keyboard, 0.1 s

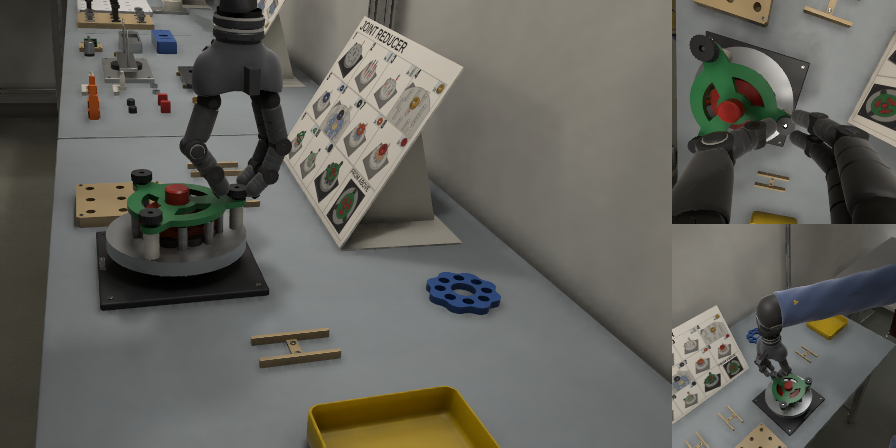R -102 332 856, 0 100 0, 86 0 51, 17, tips 0 -21 177, 15 19 178, -15 19 178. Base. Camera 450, 3 41 91, 100 -8 0

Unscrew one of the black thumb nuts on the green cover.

> f1 w1 q2 x17 thumb 0 3 -3 index 0 -3 -2 middle 0 -3 -2
